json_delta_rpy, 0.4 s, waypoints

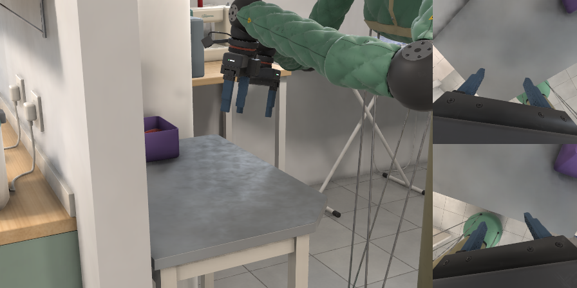R 469 -150 135, 21 18 -96, 66 -75 0, 80. L 601 83 217, 17 -1 -98, -63 -77 -11, 84. Base. Camera 1019 1442 560, -25 -92 -30, -96 27 -2

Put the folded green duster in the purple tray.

{"right": {"position": {"x": -2.5, "y": -1.4, "z": 6.0}, "rotation": {"roll": 0.0, "pitch": 0.1, "yaw": -0.7}, "grip": 0.79}, "left": {"position": {"x": -35.2, "y": 41.1, "z": -5.0}, "rotation": {"roll": -3.0, "pitch": 1.9, "yaw": 7.8}, "grip": 0.80}, "base": {"forward": 0.0, "left": 0.1, "turn_left": 0.0}}
